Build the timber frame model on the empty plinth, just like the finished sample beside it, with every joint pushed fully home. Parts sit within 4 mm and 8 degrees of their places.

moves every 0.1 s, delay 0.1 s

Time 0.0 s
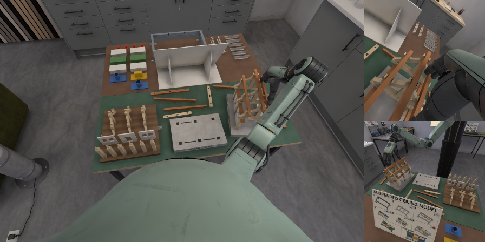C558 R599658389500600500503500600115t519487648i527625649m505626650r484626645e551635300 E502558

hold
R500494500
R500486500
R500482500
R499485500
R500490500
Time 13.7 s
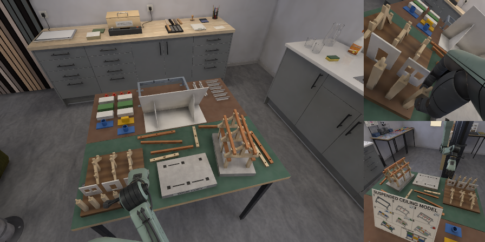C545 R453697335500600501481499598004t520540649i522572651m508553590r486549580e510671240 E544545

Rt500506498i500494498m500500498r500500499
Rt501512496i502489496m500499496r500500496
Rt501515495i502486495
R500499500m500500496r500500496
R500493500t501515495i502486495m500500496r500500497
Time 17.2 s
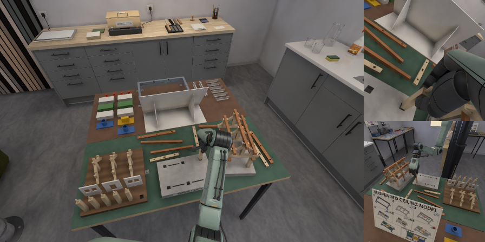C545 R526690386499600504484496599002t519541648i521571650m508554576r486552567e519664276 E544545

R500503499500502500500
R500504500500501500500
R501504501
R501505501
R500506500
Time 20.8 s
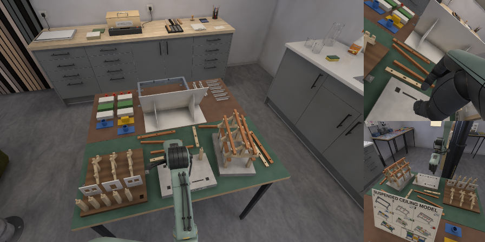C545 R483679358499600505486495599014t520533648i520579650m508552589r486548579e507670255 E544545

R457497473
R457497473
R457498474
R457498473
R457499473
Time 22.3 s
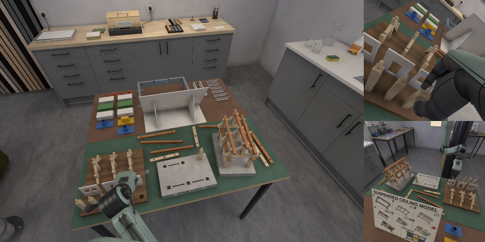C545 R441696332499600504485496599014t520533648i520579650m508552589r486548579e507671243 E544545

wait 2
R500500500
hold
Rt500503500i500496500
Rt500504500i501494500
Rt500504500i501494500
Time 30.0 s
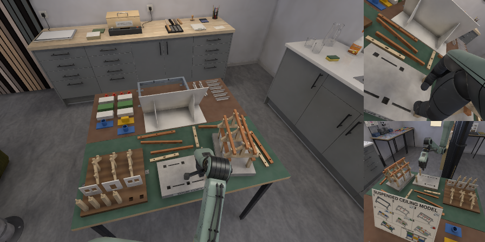C545 R513685352500600502488498599014t519533648i521579650m508552590r486548580e511671247 E544545

R450496487
R450495486
R450495487
R449496487
R450496487500499500500
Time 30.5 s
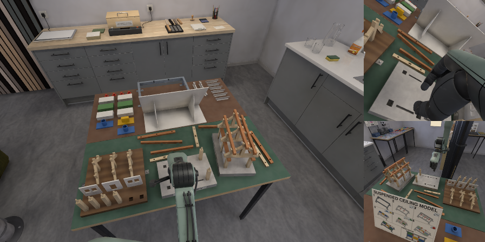C545 R484682344500600502488498599014t519533648i521579650m508552590r486548580e510671242 E544545

R450495487
R450495487
R450495487
R450495487
R449495487500499501500
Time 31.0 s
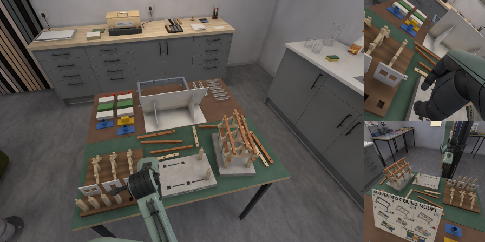C545 R459680337501600502487498599014t519533648i521579650m508552590r486548580e505670246 E544545

R449496487
R450497487
R455504488
R465513491
R478522494
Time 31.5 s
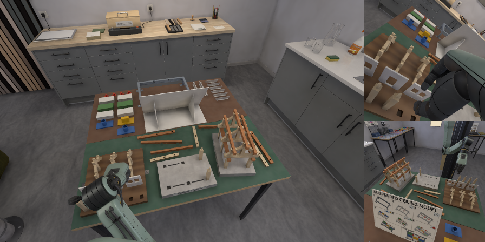C545 R433680330501600503487497599014t519533648i521579650m508552590r486548580e496669251 E544545

R491528497
R500529500
R502525501
R501519500
R500513499
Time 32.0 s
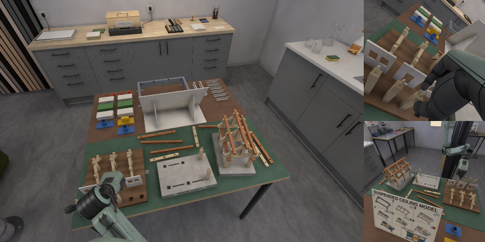C545 R429695329500600502486498599014t519533648i521579650m508552590r486548580e499670248 E544545

R500508500
hold
hold
hold
Rt500503500i500496500
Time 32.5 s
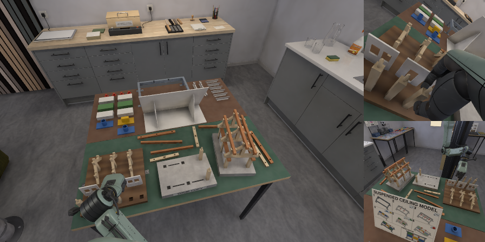C545 R429697329500600502486498599014t519533648i521579650m508552590r486548580e500670247 E544545

Rt500504500i500495500
Rt500504500i500494500
Rt500504500i501494500
Rt500503500i501494500
Rt500503500i501494500
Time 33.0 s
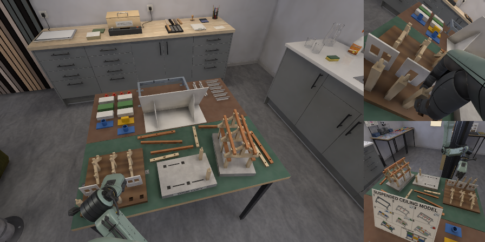C545 R429697329500600502486498599005t519538649i521571651m508552590r486548580e500670247 E544545

Rt500502500i500497499
Rt501508498i501492497m500500497r500500498
Rt501514496i502487495m500500496r500500496
Rt501515495i502486495m500500496
R500496500t502516495i503485495m500500496r500500496
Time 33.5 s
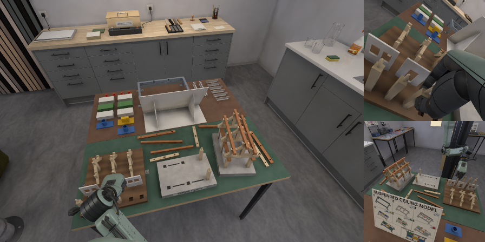C545 R429697329500600502486498599002t519539648i522569650m508552586r486548576e500670247 E544545

R500490500m500500496r500500497
R500483500t502515496m500500496r500500497
R500477499m500500496r500501497
R500468500
R500458500500500500500m500500497r500501497
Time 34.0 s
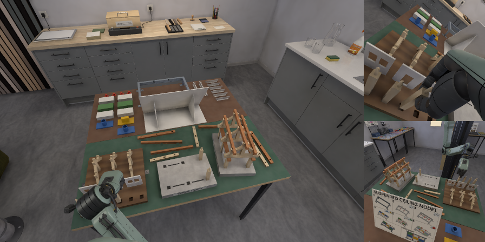C545 R429686329500600503486497599002t519540648i523569650m508553580r486549571e497669250 E544545

R505453503m500500497r500501497
R512454509
R523464516m500501498r500501498
R534481523
R540496528
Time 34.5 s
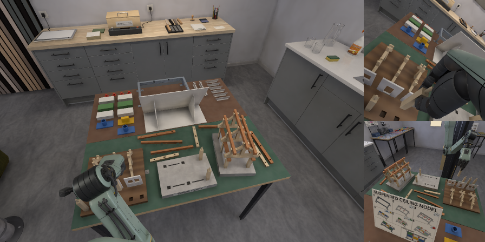C545 R441666337499600503486497599003t519540648i523569650m508554576r486551567e492667259 E544545

R542505529
R542510528
R541512528
R541512528
R542511528
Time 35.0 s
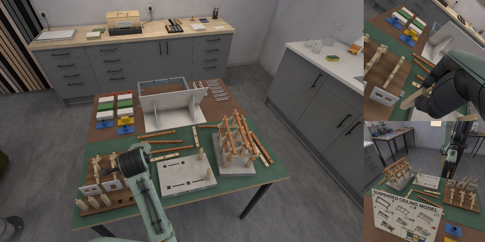C545 R461671352499600502486498599003t519540648i523569650m508554576r486551567e500668261 E544545

R542511528
R541510528
R541511529
R541511528
R541512528t503515496r500501500
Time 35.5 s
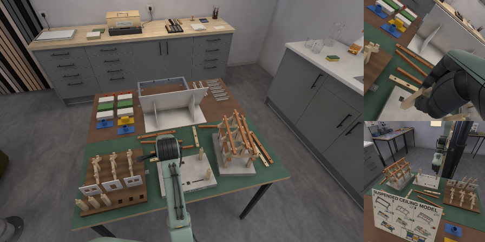C545 R485677368499600502486498599003t519540648i523569650m508554576r486551567e506667266 E544545

R540513528
R535516524
R527518519
R518518512
R509516506
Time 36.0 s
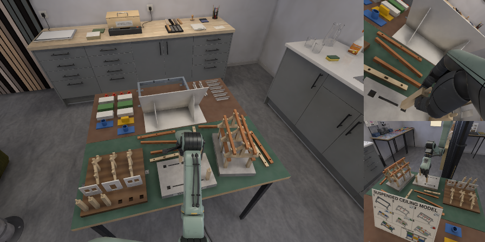C546 R502687380499600502486498599003t520540649i523569650m508554576r486552567e510666271 E544545

R502511501501500500500
R500504500
hold
hold
hold
R499501499500501499500
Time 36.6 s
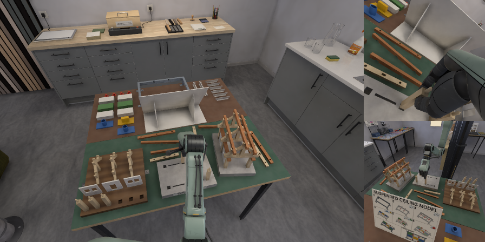C545 R503689380499600503486497599003t520540649i523569650m508554576r486552567e511666270 E544545

R499501499500502499500
R500501499501503500500
R500502499501503500500
R500503500
R501503501500501499500
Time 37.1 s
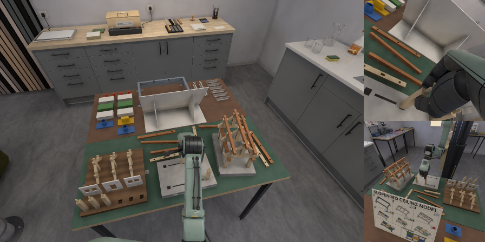C545 R502690380500600504490496599003t520540649i523569650m508554576r486552567e510666269 E544545

R501504502
R501504502
R501505501
R500506499
R500508499t503515495
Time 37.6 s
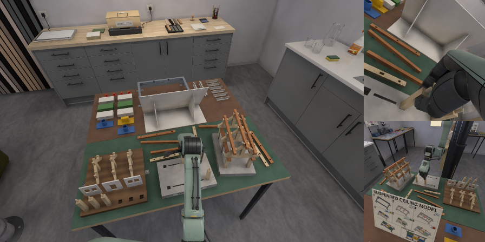C545 R503692381501600503491497600003t520540649i523569650m508554576r486552567e510667268 E544545

R500509500
R500507500
R500505500
hold
hold
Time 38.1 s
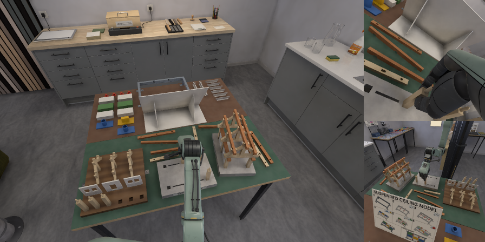C545 R503696381501600504491496600002t521540648i523569650m508554576r486552567e510667268 E544545

hold
Rt503511497i501489496
Rt501504499i500496499
Rt500499500i500501500
hold
Rt500499500i500501500
R500501500
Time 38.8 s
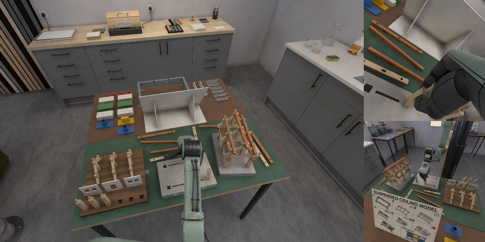C545 R503696380501600504491497600006t520538649i522571651m508554576r486552567e510667267 E544545

Rt500497500i500503500
Rt500493500i499509499m500499503r500499503
Rm500500505r500499506
Rt499497500i498504500m500497507r500499506
R500498500t500501500m500499509r500499506
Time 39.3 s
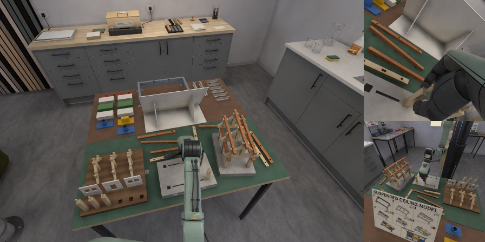C545 R503696380501600504491497600016t520532649i521580650m508552581r486551573e510667267 E544545

R500491500m500498505r500499505
R498482499t500501500m500500503r500498505
R491473494m500501502
R482469488m500501502
R470475482m500501502
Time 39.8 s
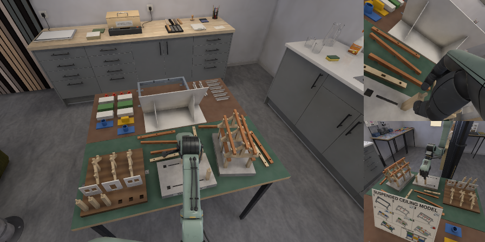C546 R499685378501600504491496600014t520533649i520579650m508552588r486548579e509667268 E544545

R461485476m500501502
R457492473499499501500
R456496473
R456498473
R456498473
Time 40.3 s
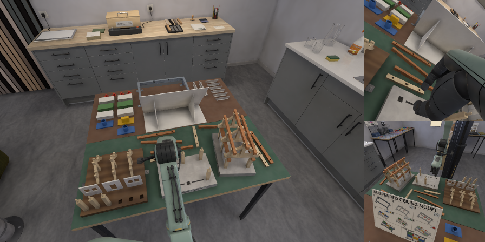C545 R476680363501600504490496599014t520533649i520579650m508552590r486548579e504668261 E544545

R456498473
R457498473
R457498473499499501500
R456497473
R456497473
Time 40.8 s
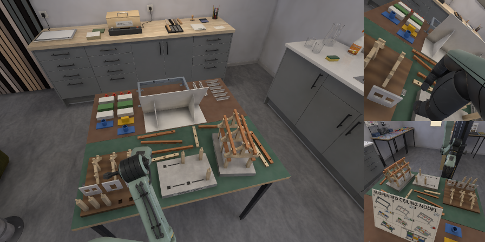C545 R451679348500600504490496599014t520533649i520579650m508552590r486548579e499669256 E544545

R457498473
R457498473
R456498473499499500500
R457499473
R459503475499499501500
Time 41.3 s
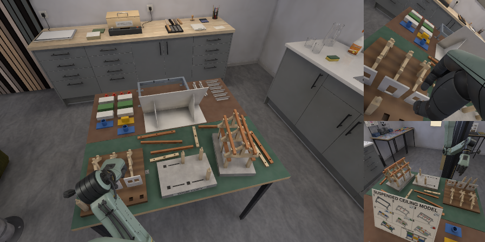C545 R425678331500600503489497599014t520533649i520579650m508552590r486548579e491668255 E544545

R467511480
R477520486
R489526493
R498529498
R501527500
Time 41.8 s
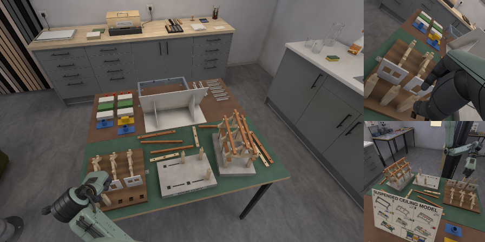C545 R416689326500600503489497599014t520533649i520579650m508552590r486548579e490668252 E544545

R501522500
R500515500
R500510500
R500504500
R501501500
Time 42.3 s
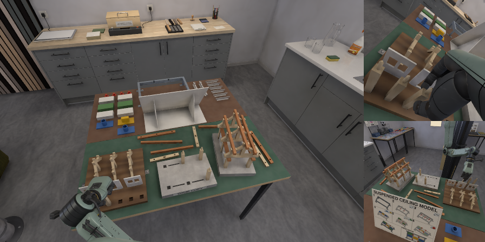C545 R417697326500600502489497599014t520533649i520579650m508552590r486548579e493669251 E544545

hold
R500500500
Rt499501500i500497500
Rt500504500i501494500
Rt500504500i501494500
Rt500504500i501494500
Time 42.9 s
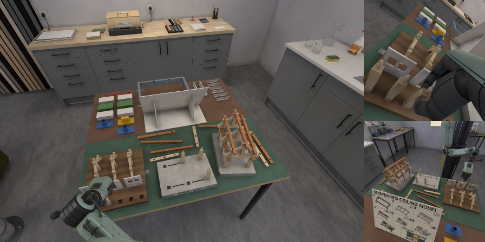C545 R417697326500600503489497599008t520536649i521574650m508552590r486548579e493669250 E544545

Rt500504500i501494500
Rt500504500i501494500
Rt500501500i500498499
Rt500506498i500493497m500500498r500500499
Rt501512496i502488495m500499496r500500496
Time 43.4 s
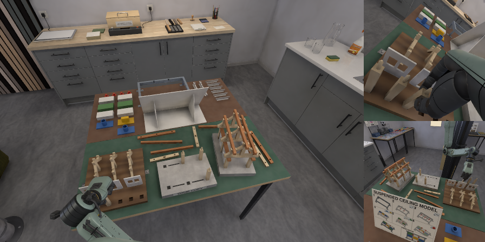C545 R417697326500600503489497599005t520538649i522570651m508552590r486548579e493669251 E544545

Rt501515495i502485495
R500499500m500500496r500500496
R500493500m500500496r500500497
R501485500i503485495m500500496r500500497
R504478501m500500496r500501497
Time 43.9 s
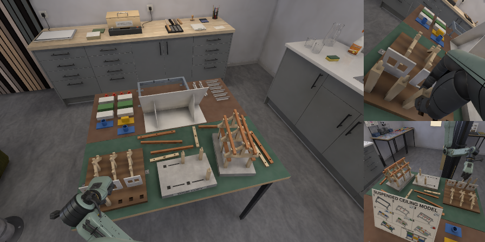C545 R417694326499600503489497599002t519539648i522569650m508552583r487548573e492668251 E544545

R509475502
R524476506t502514496m500500496r500501497
R541481511
R550491513m500501497r500501498
R552499514
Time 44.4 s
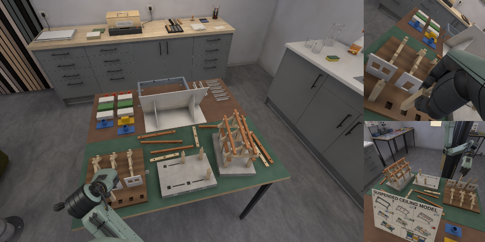C545 R433683330499600502489497599002t520539648i523569650m508553577r486550569e498669250 E544545

R552503514m500502498r500502498
R551504513
R551505513
R552505514501500499500
R552504514
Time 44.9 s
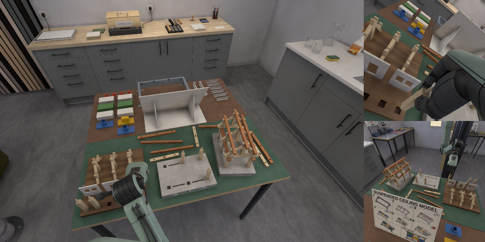C545 R462685338499600502488497599003t520539648i523569650m508555575r486552567e508671243 E544545

R552503514
R552503513
R551504513
R551504514
R550504514
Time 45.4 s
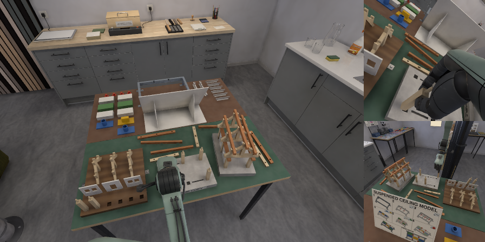C545 R488687345499600503488497599003t520539648i523569650m508555575r486552567e510671240 E544545

R545503512
R537503510
R526502507
R516501504
R508500502
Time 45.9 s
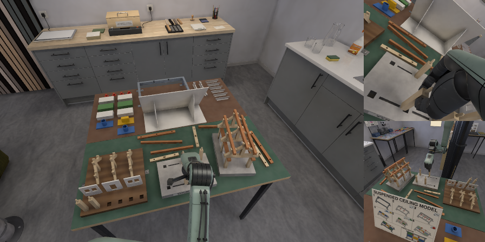C545 R508689351499600503488497599003t520539648i523569650m508555575r486552567e511671243 E544545

Rt503514496i501486495
hold
hold
R500501499501501500500
R499501499501502500500
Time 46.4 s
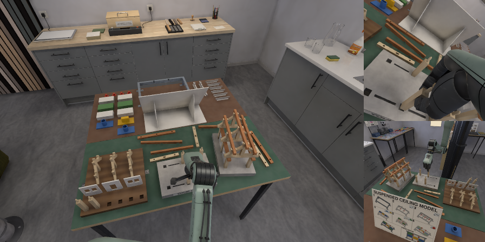C545 R509689351500600504489496599003t520539648i522569650m508554575r486552567e511671243 E544545

R499501498501502500500
R499502498501502500500
R500503499501502500500
R501504501
R501504502
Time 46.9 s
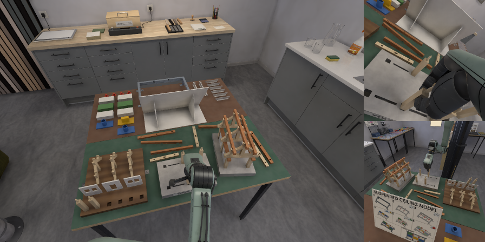C545 R509690351500600505492495600003t521539648i522569650m508554575r486552567e510671241 E544545

R500504502
R500505501
R500506499
R500508499
R500510500
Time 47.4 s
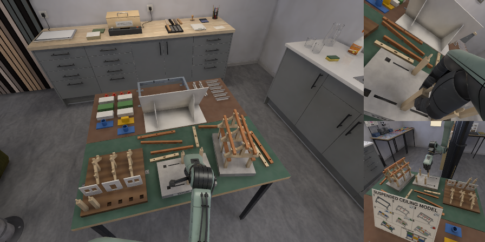C545 R509693351500600505492495600003t520539648i522569650m508554575r486552567e510671240 E544545

R500508500
R500505500
R500503500
hold
hold
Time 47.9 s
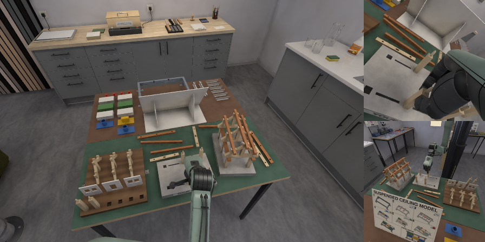C545 R509696351500600505492495600005t520538648i521569650m508554575r486552567e510671239 E544545

Rt501507498i501493498
Rt500499500i500499500
Ri500501500
hold
Rt501500500i500501500
Rt501499500i500501500
Rt500495500i499505500m500500501r500500501
Rt500492500i499509499m500500502r500498506
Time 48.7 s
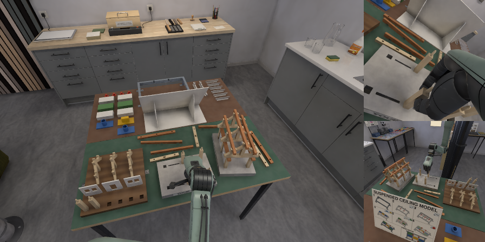C545 R509696351500600505492495600009t520536648i521572650m508555575r486552567e510671239 E544545

Rt499495500m500499505
Rt499499500i499504500m500499507r500499506
R500495499t500502500m500496507r500499506
R499486499m500499507r500499506
R490480498i500499500m500500506r500499504
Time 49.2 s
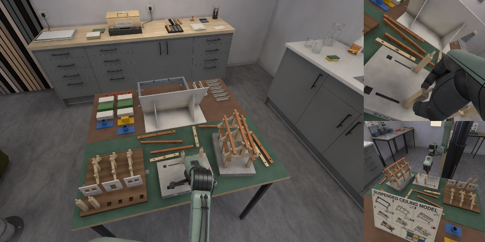C545 R509693351500600505492495600014t520532648i520580650m508551585r487549578e510671239 E544545

R475479494t500501500
R462483490
R453489488m499501501
R450493487
R450495487
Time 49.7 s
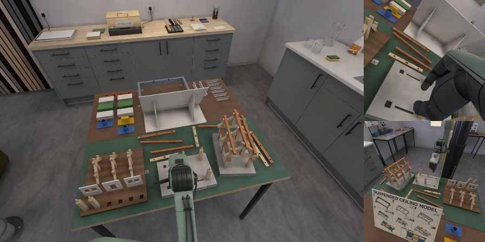C545 R488685346500600506493494600014t520533648i520579650m508553589r487548579e510671239 E544545

R450496487499499501500
R449495487
R450495487
R450495488
R450495487
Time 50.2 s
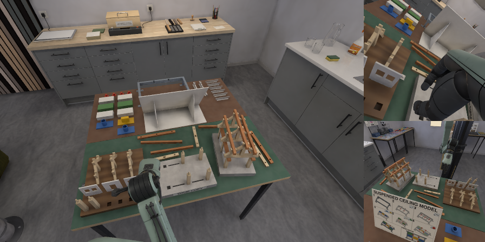C545 R460682338500600505492495600014t520533648i520579650m508553589r487548579e507671243 E544545

R449495487
R449495487499499501500
R449495487
R450495488
R450495488
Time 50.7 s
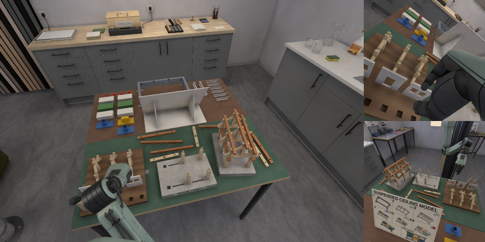C545 R432680331500600505492495600014t520533648i520579650m508553589r487548579e495669251 E544545

R450496487
R450497487
R455503488
R465512491
R478522494499499501500
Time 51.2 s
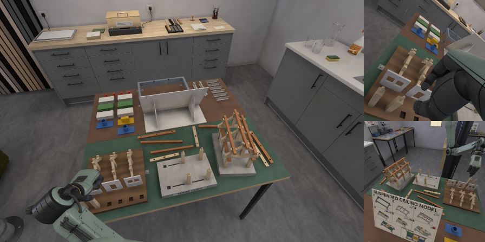C545 R407681324500600505492496600014t520533648i520579650m508553589r487548579e481665255 E544545

R492528498
R500529500
R501525500
R501519500
R501514500
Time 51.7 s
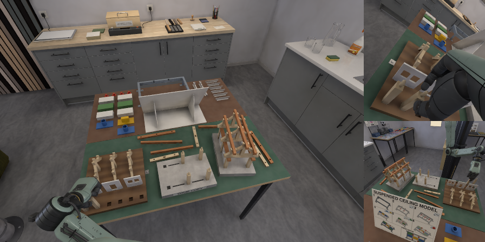C545 R404695323499600504491496600014t520533648i520579650m508553589r487548579e484666253 E544545

R501508500
hold
hold
hold
Rt500502500i501496500
Rt500504500i501495500
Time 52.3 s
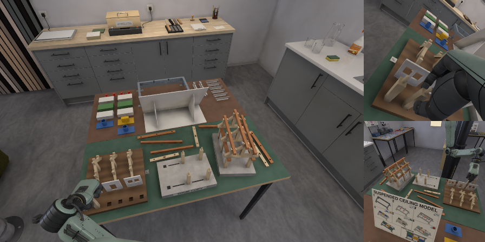C545 R405697323499600504491496600013t520534648i521579650m508553589r487548579e485667253 E544545

Ri500495500
Rt500503500i500495500
Rt499503500i500495500
Rt500503500i501494500
Rt500504500i501494500
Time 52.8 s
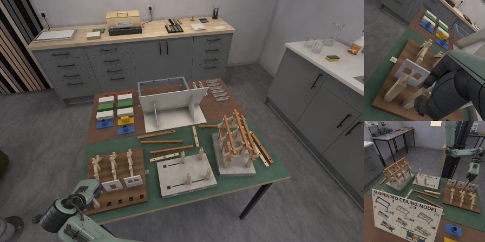C545 R405697323499600504491496600005t519538648i521571651m508553589r487548579e485667253 E544545

Rt501504499i501495498
Rt501510497i501490496m501500496r500500497
Rt501515495i502486494r500500496
R500496500m500500496
R500490500t501515496i502485495m500500496r500500497
